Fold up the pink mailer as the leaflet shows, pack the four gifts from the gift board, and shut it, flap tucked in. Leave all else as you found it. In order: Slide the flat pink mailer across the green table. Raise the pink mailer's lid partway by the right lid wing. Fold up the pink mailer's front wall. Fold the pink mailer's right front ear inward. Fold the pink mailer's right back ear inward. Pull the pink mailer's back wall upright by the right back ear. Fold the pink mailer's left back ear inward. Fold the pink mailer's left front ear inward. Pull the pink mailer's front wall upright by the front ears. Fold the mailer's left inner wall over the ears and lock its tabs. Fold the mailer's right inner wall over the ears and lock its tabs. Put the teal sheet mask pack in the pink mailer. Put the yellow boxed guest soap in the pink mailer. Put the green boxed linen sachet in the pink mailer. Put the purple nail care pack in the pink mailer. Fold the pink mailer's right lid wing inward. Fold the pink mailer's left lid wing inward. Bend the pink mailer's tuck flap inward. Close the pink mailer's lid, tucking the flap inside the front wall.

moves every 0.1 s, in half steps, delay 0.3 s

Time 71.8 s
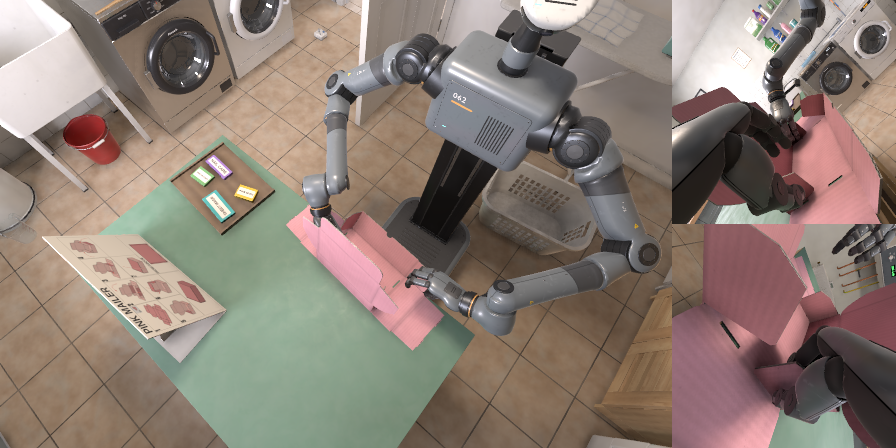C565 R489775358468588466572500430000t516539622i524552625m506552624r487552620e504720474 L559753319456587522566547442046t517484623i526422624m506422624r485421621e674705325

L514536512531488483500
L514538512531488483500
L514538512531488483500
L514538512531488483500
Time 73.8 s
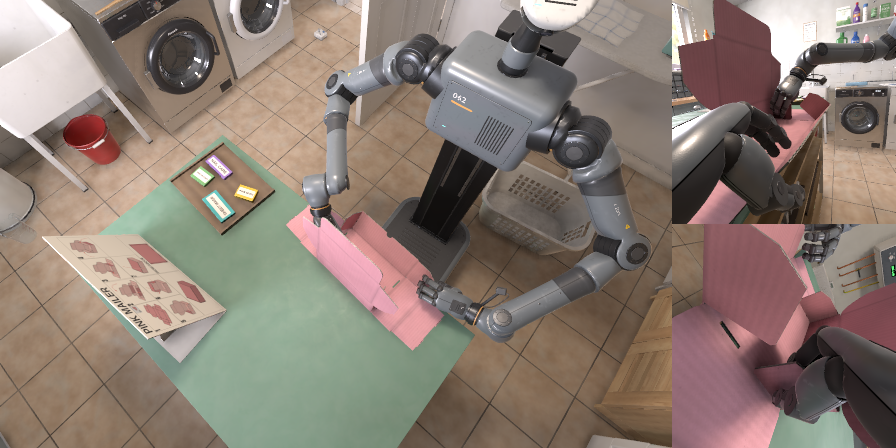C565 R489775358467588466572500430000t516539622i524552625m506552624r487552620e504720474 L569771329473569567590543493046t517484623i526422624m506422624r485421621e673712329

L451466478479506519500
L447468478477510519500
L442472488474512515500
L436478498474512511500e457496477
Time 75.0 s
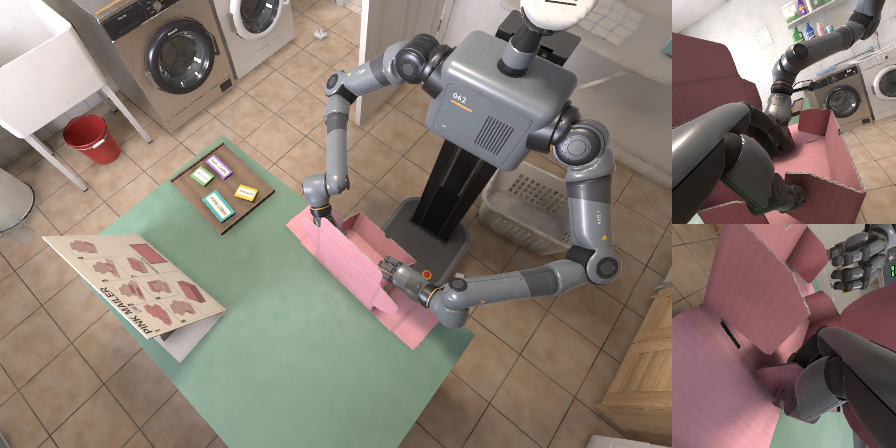C565 R489775358467588466572500430000t516539622i524552625m506552624r487552620e504720474 L540760338477584549580545460047t516485623i526422624m506422624r485421621e652712320

L503528540506502490500
L503524530506502492500
L498504500500500498500t501500500
L493484468496498506500
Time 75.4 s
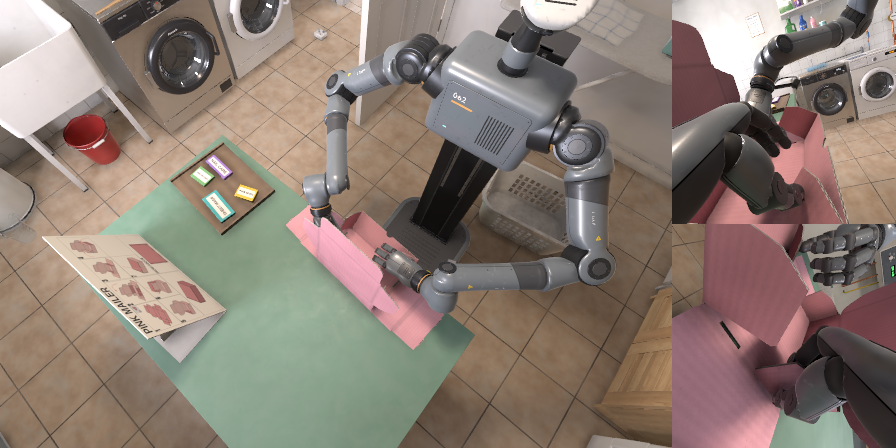C565 R489775358467588466572500430000t516539622i524552625m506552624r487552620e504720474 L541765349486584553582539459044t517483623i526422624m506422624r485421621e650713321

L492474450488498512500
L496478448482500515500t500502500
L507492460476504513500
L515506473472506509500e522478489
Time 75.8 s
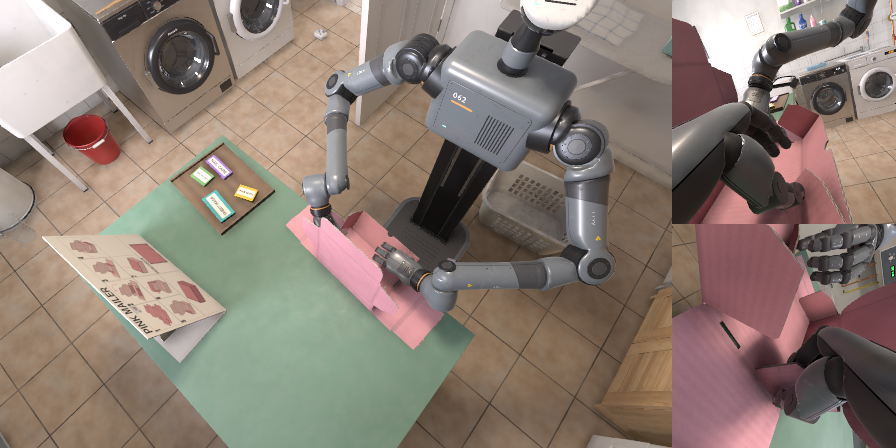C565 R489775358467588466572500430000t516539622i524552625m506552624r487552620e504720474 L540763345483585550581541458044t517482623i526422624m506422624r485421621e651712321

L519512483470506507500
L522516487468508505500
L524518489468508505500
L522516489472506505500
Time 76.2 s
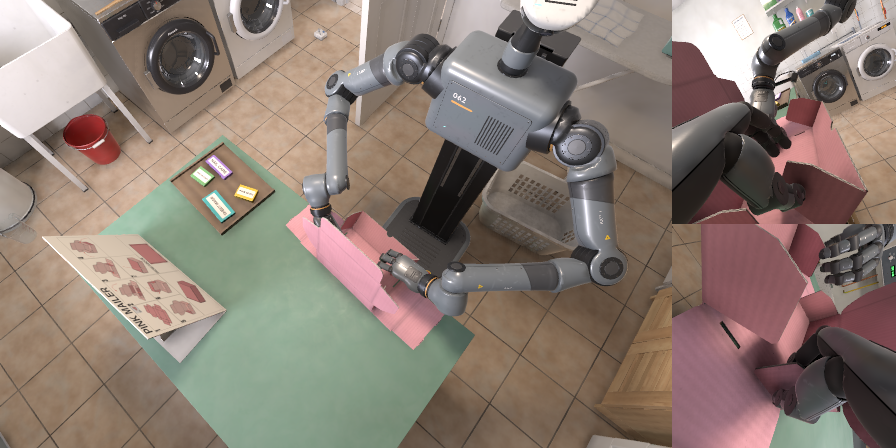C565 R489775358467588466572500430000t516539622i524552625m506552624r487552620e504720474 L544763338477593530575536445046t517484623i526422624m506422624r485421621e656708319

L512510492482504503500
hold
hold
hold
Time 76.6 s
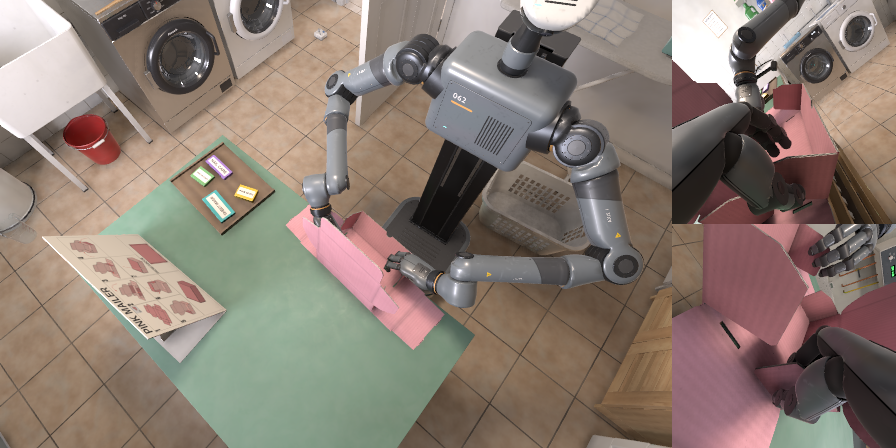C565 R489775358467588466572500430000t516539622i524552625m506552624r487552620e504720474 L549765336475596515572529437046t517484623i526422624m506422624r485421621e661705319

hold
hold
L496504496
hold
L496504498
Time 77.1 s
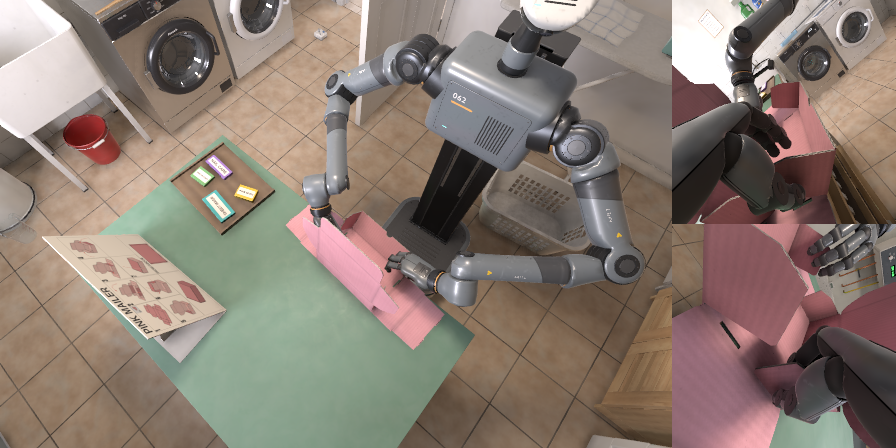C565 R489775358467588466572500430000t516539622i524552625m506552624r487552620e504720474 L548765336475596515572528437046t517484623i526422624m506422624r485421621e661705319

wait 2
Rt505525489i499482492m500494497r500498499 L498504500486504498500t500497500i500502500m500502500r500503500
Rt505527488i498481491 L500504500472508497500t500495500i500505500m500505500r500505500
Rt505527487 L498504500466510497500
L498504502464510497500t500496500i500504500m500505500r500505500
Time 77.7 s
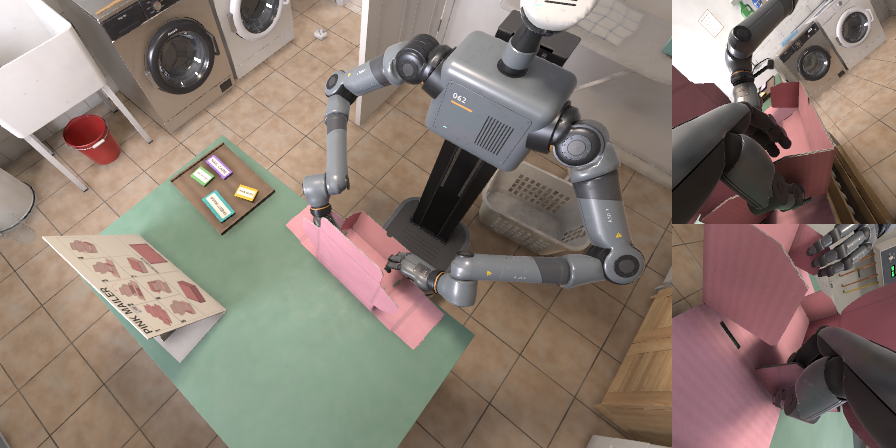C565 R489775358467588466572500430000t516539622i524552625m506552624r487552620e504720474 L548766336475596514572528436046t517484623i526422624m506422624r485421621e661705318

L500506502464510495500t500497500i500504500m500505500r500505500
L500506500468508497500t500497500i500504500r500505500
L498504500480506499500t499496500i500504500m500505500r500505500
Li500504500m500505500r500505500
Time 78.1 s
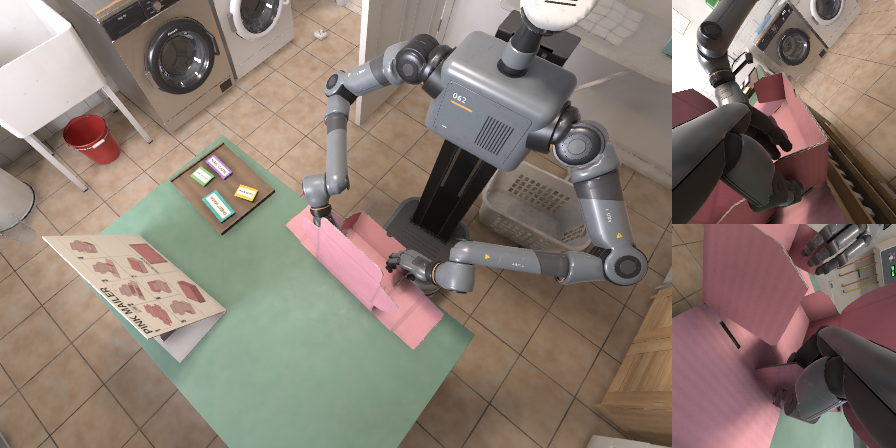C565 R489775358468588466572500430000t515539622i524552625m506552623r487552620e504720474 L549767336478597487566505425034t517479623i526428624m506428624r485428621e660703317

Lt500496500i500504500r500505500
Lt500496500i500504500m500505500r500505500
Lt500496500i500504500m500505500r500505500
Lt500496500i500504500m500505500r500505500
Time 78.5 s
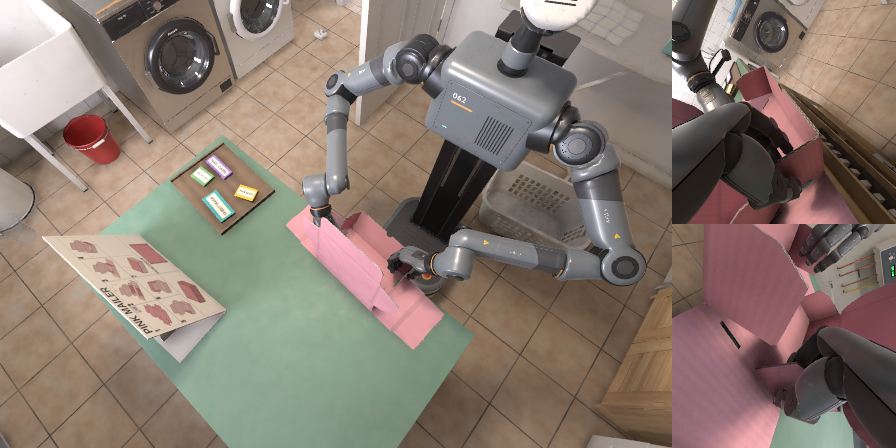C565 R489775358468588466572500430000t515539622i524552625m506552623r487552620e504720474 L550767336478595479564498423026t517475624i525432624m506434624r486434621e660703317

Lt500495500i500504500m500505500r500505500
Lt500495500i500504500m500505500r500505500
Lt500495500i500504500m500505500r500505500
Lt500495500i500505500m500505500r500505500
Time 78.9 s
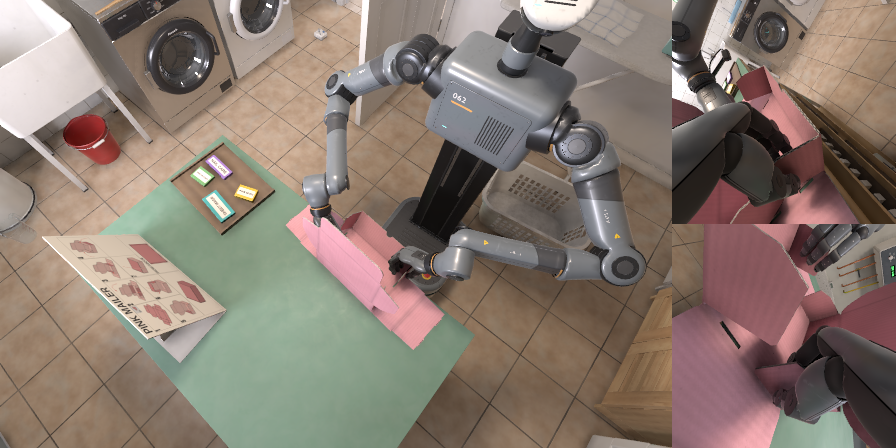C565 R489775358468588466572500430000t515539622i524552625m506552623r487552620e504720474 L549767336478595479564498423016t517471624i525437625m506439624r486440621e660703317

Lt500495500i500505500m500505500r500505500
L494502496502500498500t500495500i500505500m500504500
L488504490508500492500t500499500i500505500m500503500r500501500
L481506483515500483500t501493498i500502499m500501499r500502499
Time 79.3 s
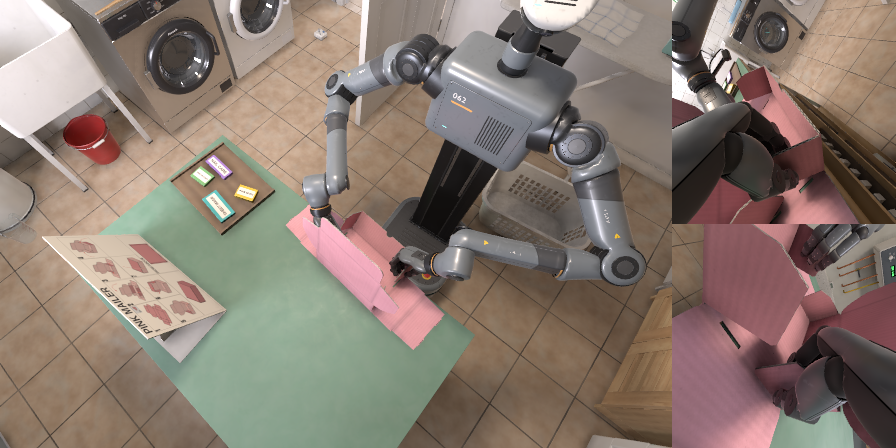C565 R489775358468588466572500430000t515539622i524552625m506552623r487552620e504720474 L549767336478595479564498423004t516465624i524443625m506446625r487446621e660703317

R494522502506500496500 L479508481517500481500t502482493i499507496m500504497r500503498
R494518502506500494500 L479510483515500483500t504471488i499512494m500507496r500505498
R492516502508500494500 L479510485515500483500t504470486i499514494m500509496
R490514504508500494500 L479510485515498483500i499513494m500509495
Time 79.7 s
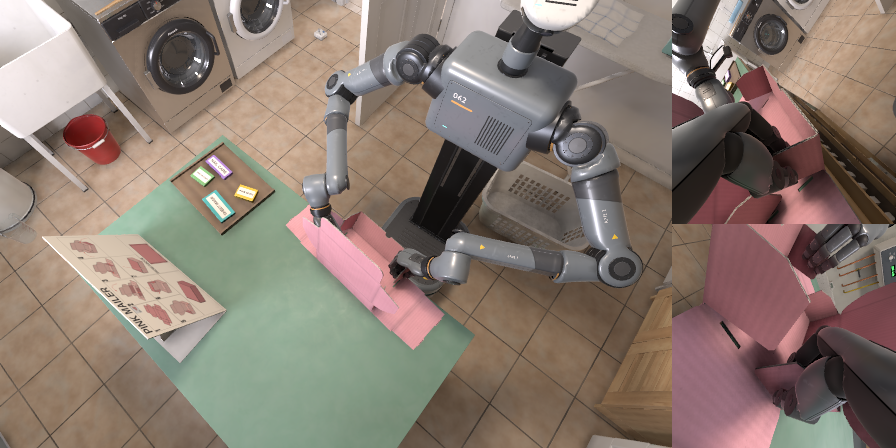C565 R489775358468588466572500430000t515539622i524552625m506552623r487552620e504720473 L548767334486598486564499423000t517464624i524447624m506447625r487447621e653702315

R488508504510500492500 L477516483519498479500r501507497
R488504504510500492500 L477520483523500477500
R492506508504500496500 L486514494516498485500m500509495
R496508512498500502500 L496506508506496494500
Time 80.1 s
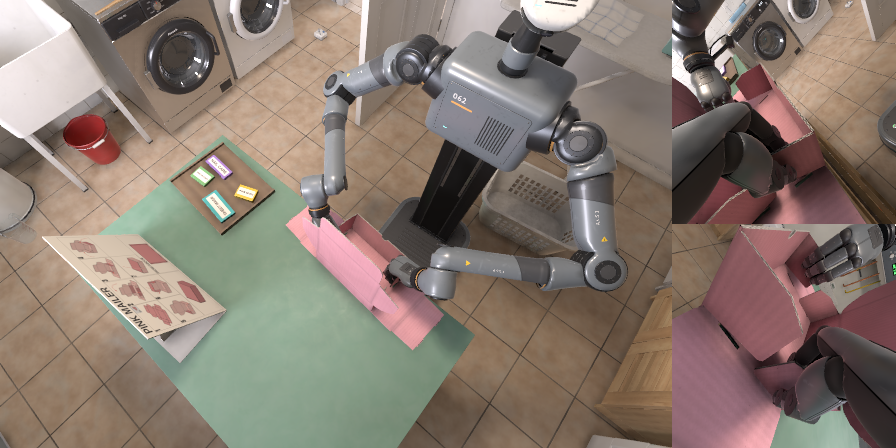C565 R489775358471590469572499431000t515539622i524552625m506553624r487552620e502719472 L545770331498600498564500423000t516462623i524449623m506448624r487447622e643703314

R505508516494500508500 L509504520500494498500
R509508518490498510500 L515504526498494500500
R509508516488496510500 L517506525498494502500
R506508514490498510500 L515506524500494502500
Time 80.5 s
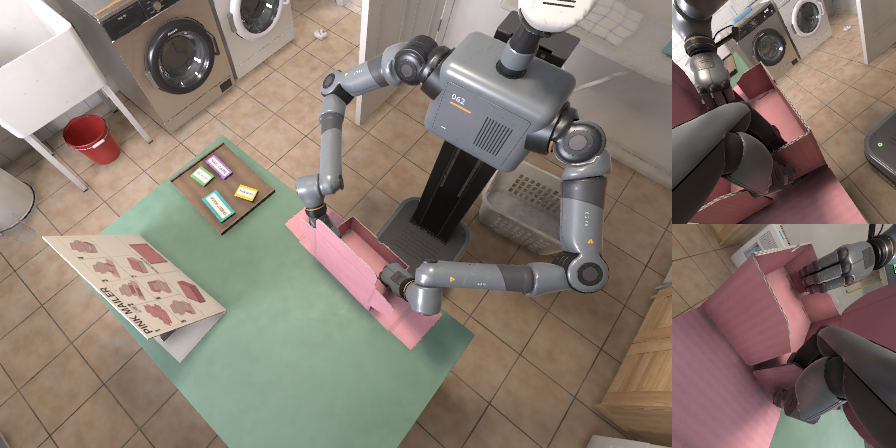C565 R488774359471591469572500431000t515539622i524552625m506553624r487553620e503718475 L543771331508599508565501424000t516462623i524448623m506448624r487447621e639704314

R506506510492498508500 L511506518500494500500
R504506508494498506500 L508508512
R502510506492500508500 L502510506
R502514504492500508500 L498512500
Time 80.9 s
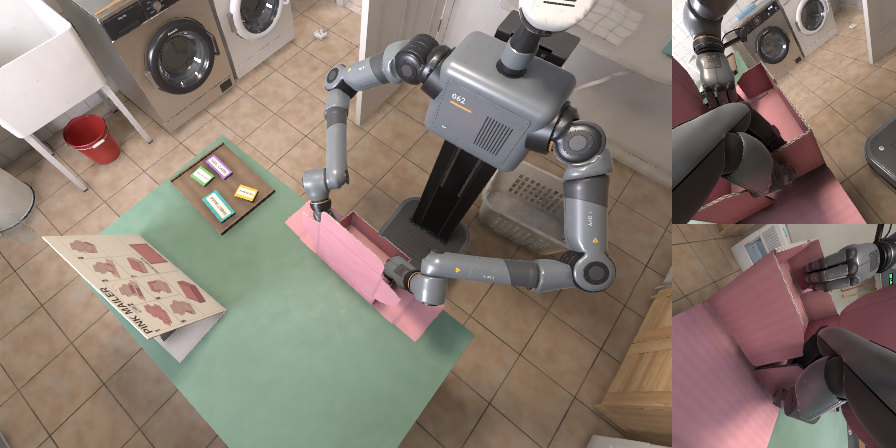C565 R489775362465585461574500432000t515539622i524552625m506553624r487553621e506718480 L546771336507599508568501427000t516461623i524448623m506448624r487448621e644704314

R502518506492500508500 L498514496e494500500
R502522506490500510500 L496514496e496498500
R502524506490500510500 L498514496
R502524506488500512500
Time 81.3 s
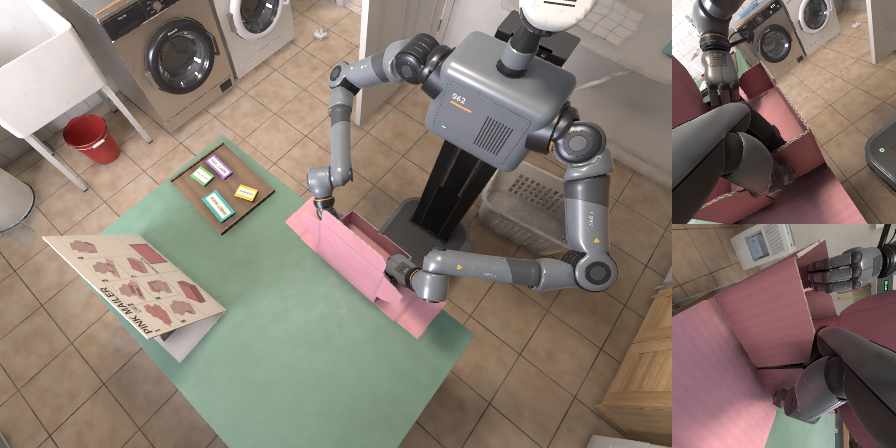C565 R490775363460581456574500433000t515539622i524552625m506553624r487553621e509719483 L546771337507599508569501428000t516461623i524448623m506448624r487448621e643704314

R502524506488500512500
R502524506488500512500
R502524504 L500508500
hold
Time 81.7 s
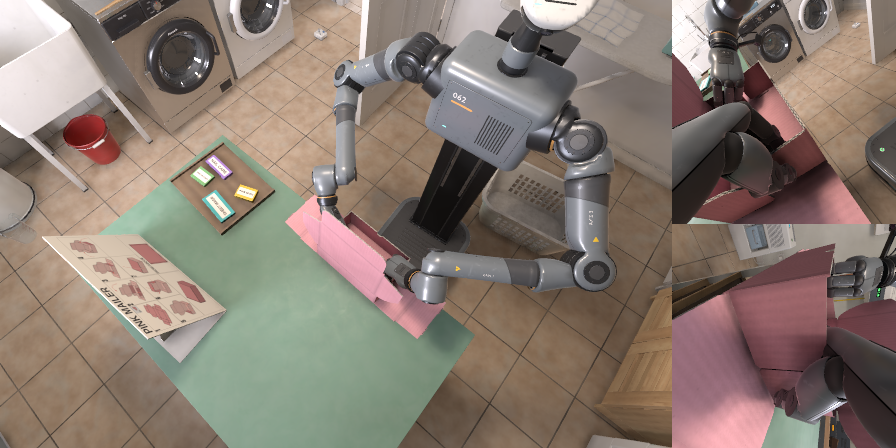C565 R490775363453571447574499433000t514539622i524552625m506553624r487553621e513720486 L546772336507599508569501428000t516461623i524448623m506448624r487448621e643704314

hold
R500524504498500504500
hold
hold
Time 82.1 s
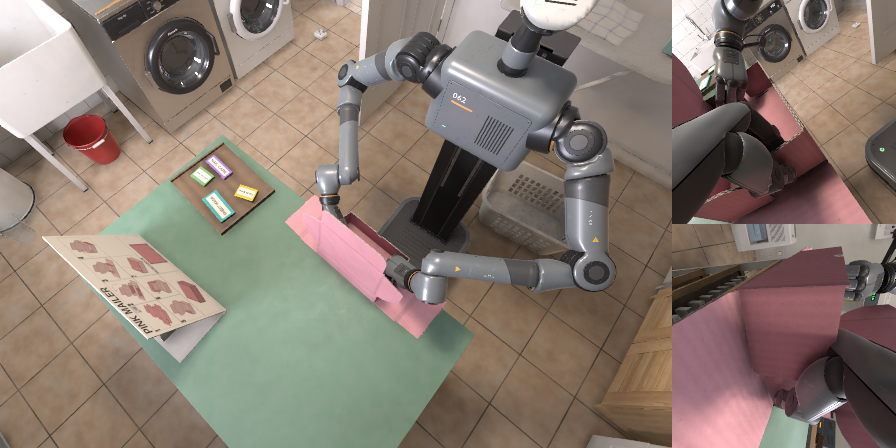C565 R490775363451569446574499433000t514538622i524551625m506553624r487553621e514721487 L546772336507599508569501428000t516461623i524448623m506448624r487448621e643704314

L498502498500500500500
hold
hold
hold
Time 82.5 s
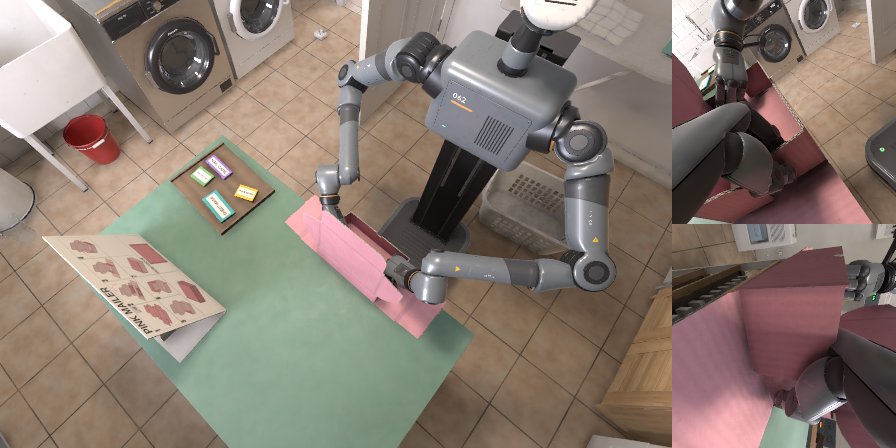C565 R490775363451569446574500433000t514538622i524551625m506553624r487553621e514721487 L546772336507599509569501428000t516461623i524448623m506448624r487448621e642704314

Lt504476490i499511495m500508496
L498504500t501490496i500505498m500504498r500502499
R500522504 L500506500t500501500i500499500m500499500r500499500
Lt500501500
Lt500501500i500498500m500498500r500498500
Lt500501500i500498500m500497500r500497500
Lt500504500i500495500m500495500r500495500
